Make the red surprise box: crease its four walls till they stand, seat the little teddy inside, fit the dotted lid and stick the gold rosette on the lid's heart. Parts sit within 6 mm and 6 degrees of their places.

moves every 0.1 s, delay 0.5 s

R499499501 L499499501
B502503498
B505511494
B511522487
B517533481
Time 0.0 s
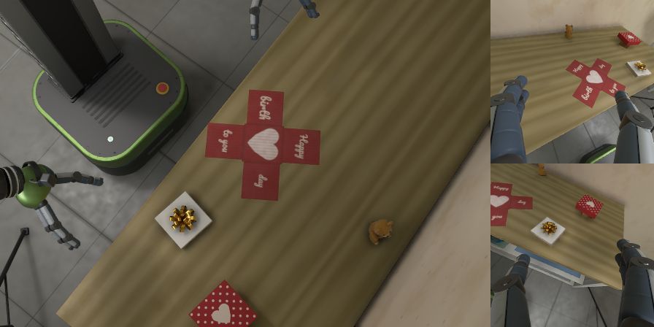C576 R416773293571561465478472407126t500425646i512574647m488574647e354720379 L523770401531556423409494459126t500575645i512426647m488426647e439719465

R505499503 L505502503 B522542476
B526549472
B529555469
B531558467
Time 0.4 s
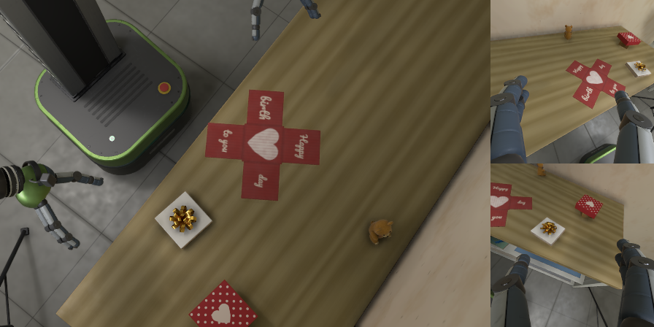C576 R416773294570561464476472407126t500425646i512574647m488574647e357720382 L525769400530556423408495461126t500575645i512426647m488426647e444719466

B531558466
B530556467
B528553469
B525548472
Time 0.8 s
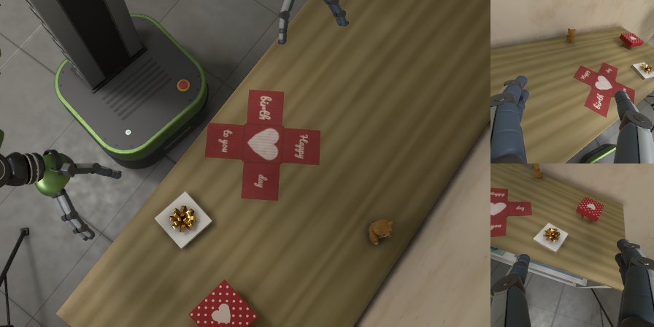C576 R428773299567561458469472409126t500425646i512574647m488574647e374720391 L545770396523556420405494468126t500575645i512426647m488426647e468719467

B521541476
B516532482
B511521488
B505510494
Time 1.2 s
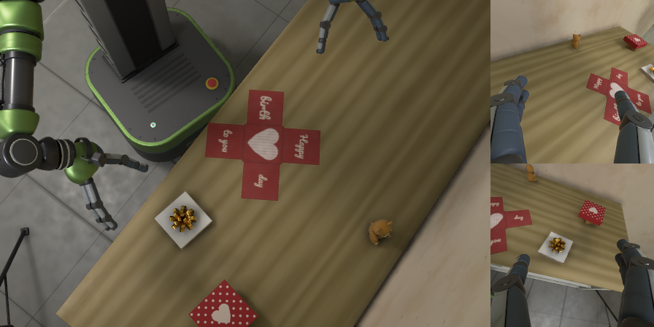C576 R440773303562561452460472413126t500425646i512574647m488574647e395720399 L566770388515556418403494478126t500575645i512426647m488426647e496719467

hold
hold
hold
hold
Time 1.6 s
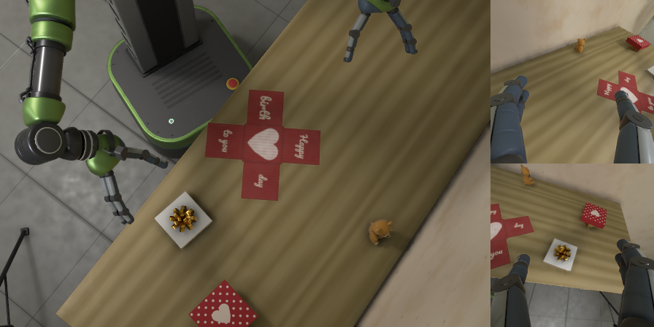C576 R448773305559562448456472415126t500425646i512574647m488574647e408720404 L579771383510556418402494483126t500575645i512426647m488426647e512719465

hold
hold
hold
hold
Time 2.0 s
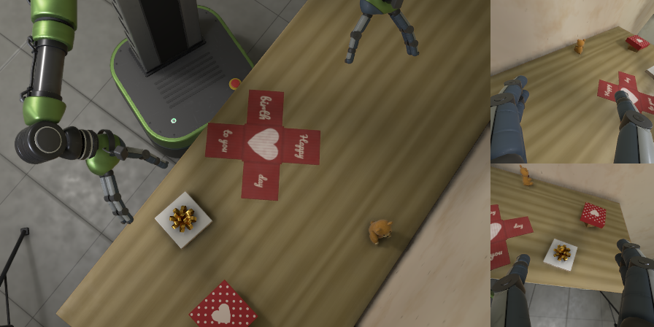C576 R446773305560561448455472415126t500425646i512574647m488574647e408720404 L577770382510556418401494484126t500575645i512426647m488426647e513719465

hold
hold
hold
hold
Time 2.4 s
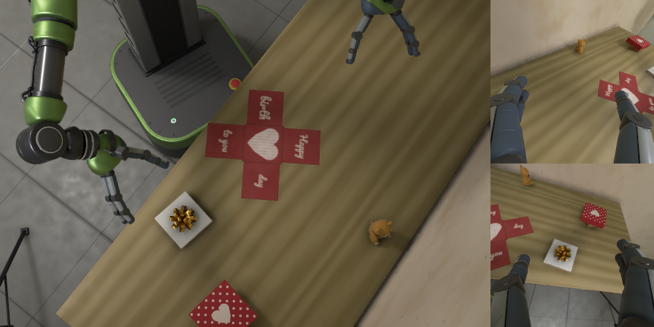C576 R447773305560561448455472415126t500425646i512574647m488574647e409720404 L578770382510556418402494484126t500575645i512426647m488426647e513719465

R501498503499499501500t500506500i500494500m500494500 L499498499499503498500t500494500i500506500m500506500
R502497505498498502500t500512500i500488500m500488500 L497496497498506495500t500488500i500512500m500512500
R503495510496495504500t500511500i500489500m500489500 L494493495496511490500t500488500i500512500m500512500
R505493513495493505500t500511499i500490499m500490499 L492491493495514487500t500489500i500511500m500511500
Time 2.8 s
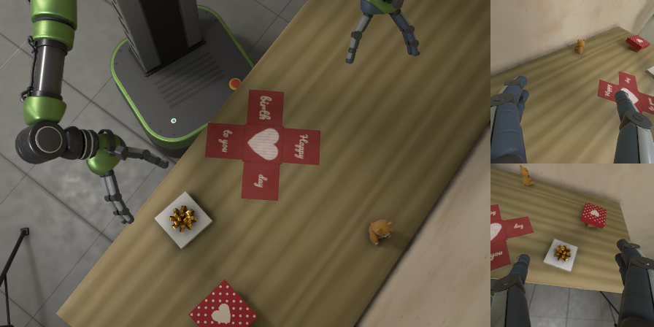C576 R447773305560561448455472415126t500425646i512574647m488574647e409720404 L578770382510556418402494484126t500575645i512426647m488426647e513719465

R506490515493492506500t500511499i500489499m500489499 L491490492495517485500t500489500i500511500m500511500
R507490517493491507500t500511500i500489500m500489500 L491490491494518484500t500489500i500511500m500511500
R508490518492490508500t500512500i500488500m500488500 L492490491494518484500t500489500i500511500m500511500
R508489518492490508500t500513500i500487500m500487500 L493491492494518484500t500489500i500511500m500511500
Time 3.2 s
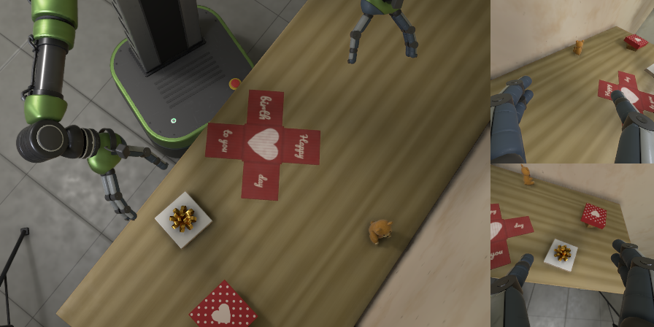C576 R448772306559562448458469415111t500435646i512563647m488563647e409720405 L577769381508554416401499490111t500565646i512437647m488437647e514719465

R508490518492490508500t500512500i500488500m500488500 L493491492494518484500t500489500i500511500m500511500
R507489517492490508500t500512500i500488500m500488500 L493492493495518484500t500489500i500511500m500511500
R507490517492489508500t500512500i500488500m500488500 L493492493495518484500t500489500i500512500m500512500
R507490517492489508500t500512500i500488500m500488500 L493492493495518484500t500488500i500512500m500512500
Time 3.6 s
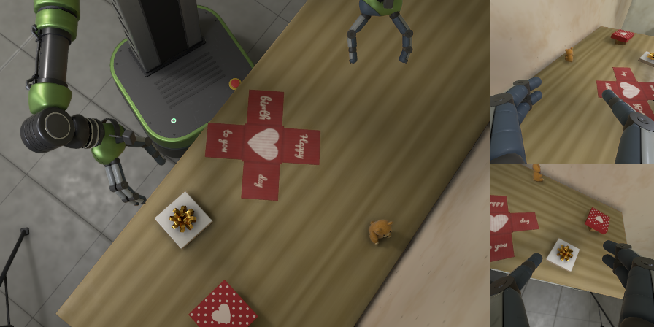C576 R450769311560562450470459414085t500448646i512551647m488551647e409720410 L574766378500547412402517509085t500552646i512449647m488449647e516719463

R507491517492490508500t500512500i500488500m500488500 L493492493494518484500t500488500i500512500m500512500
R507490517492490508500t500512500i500488500m500488500 L494492494494518484500t500487500i500513500m500513500
R507490517492490508500t500512500i500488500m500488500 L495492494494518484500t500487500i500513500m500513500
R507490517492489508500t500503500i500499500m500499500 L494492494494518484500
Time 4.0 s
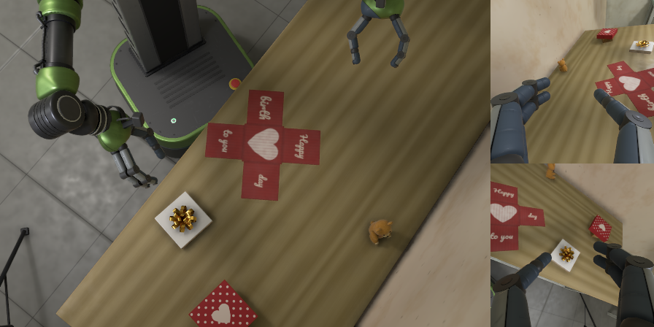C576 R453766317559564451484449415056t500463646i512536647m488536647e408720416 L572763375489542410411536527059t500539646i512462647m488462647e519718461

R507490516492490508500t500510497i500493498m500493498 L495492494494518484500t500490497i500508498m500508498
R507491516492490508500t500504500i500496500m500496500 L495492494494518484500t500496500i500504500m500504500
R507491516492490508500 L494493493495518484500t500491497i500507498m500507498
R507491516492490508500i500497501m500497501 L494493493495518484500t500483492i500514495m500514495
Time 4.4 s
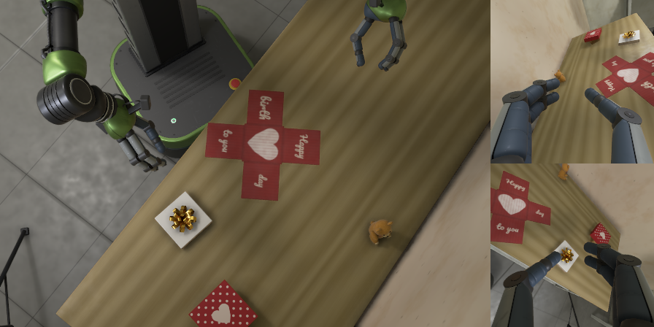C576 R456762323559565452502440420024t500479646i512521647m488521647e407719420 L569760372476538411429556543026t500522646i512479647m488479647e521717459

R507490516492490508500t500511496i500491497m500491497 L495492493494518484500t500497499i500503499m500503499
R507491516492490508500t500501500i500499500m500499500 L495492494494518484500t500506503i500496502m500496502
R506490516492489508500 L494492494494518484500t500511505i500493503m500493503
R506491516492489508500t500495502i500503501m500503501 L494493494494517484500
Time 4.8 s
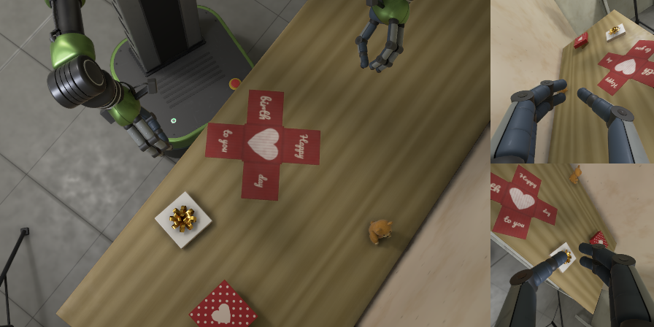C576 R458760328558566453516434426016t500484645i512517646m488517646e405719424 L568758370466538414449569551013t500515645i512485646m488485646e523716456

R506490516492489508500t500497501 L494492493494518484500
R507491516492490508500 L494493493494518484500
R507490517492490508500 L494492493495518484500
R507491517492490508500 L494492493495517484500
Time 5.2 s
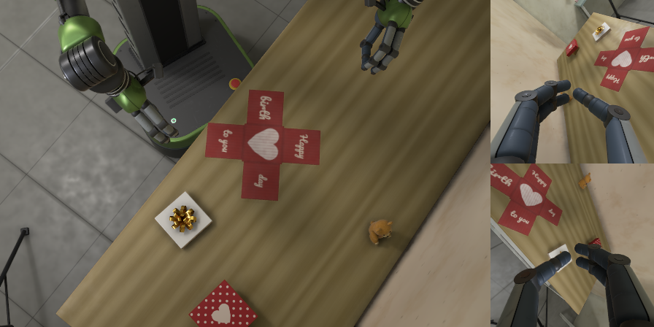C576 R461757333557568454531430436010t500487645i512514646m488514646e402718427 L566756368455539420474580554010t500514645i512487646m488487646e525716454

R507490517492490508500 L494492494494517484500
R507490516492490508500 L493492493494518484500
R507491517492490508500 L494491493494518484500
R507491517492490508500 L493491492494518484500
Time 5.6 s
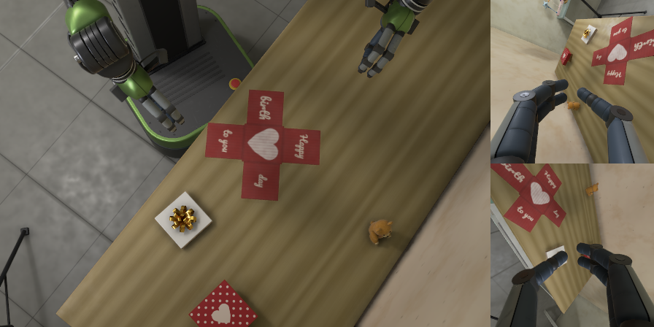C576 R464754338556569454545428447014t500484645i512515646m488515646e399718429 L564754366446543427501586550013t500516645i512485646m488485646e526715451

R507491517492489508500 L493491493494518484500
R507490517492489508500 L493491492494518484500
R507490517492490508500 L492491492494518484500
R507490518492490508500 L492490492494518484500
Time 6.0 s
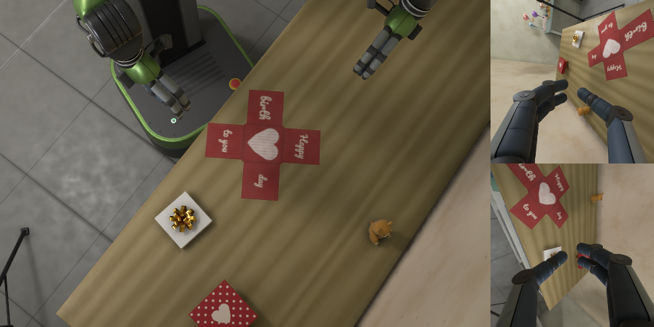C576 R467750345555570454559429462014t500484646i512515646m488515646e394717429 L561751363440550437530587540013t500516645i512485646m488485646e526715449

R508489518492490508500 L491490492494518484500
R508489518492490508500 L492490491494517484500
R507490517493490508500 L491489491494517484500
R507491516493491507500 L491489490494517484500
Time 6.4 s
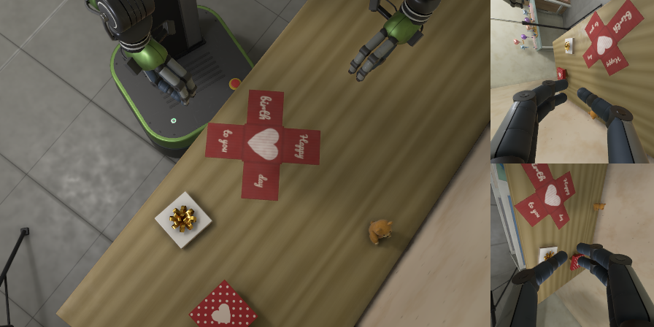C576 R469748349553571454569432474014t500484646i512515646m488515646e390716428 L560748361438556445551582527013t500516645i512485646m488485646e525714447

R506492514494492506500 L490489491495517485500
R505494512495494505500 L491490491495515487500
R503495508497496503500 L493492494496511490500
R502497506498497502500 L495494496497508493500
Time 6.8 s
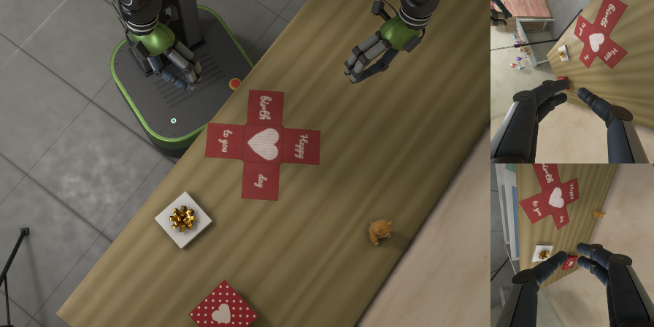C576 R472744355552572454577437489014t500484646i512515646m488515646e387716425 L557746358439564454569572509013t500516645i512485646m488485646e523714446

hold
hold
L499499500
R499499501
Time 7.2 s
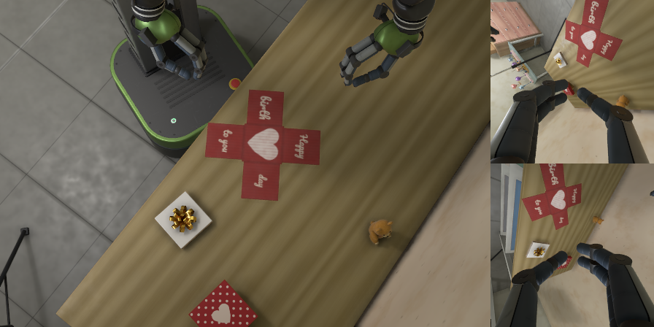C576 R474742359551573454582442499014t500484646i512515646m488515646e386716422 L554742355442572461580560491013t500516645i512485646m488485646e522714444

hold
L499499501
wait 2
R499499502 L499498502
hold
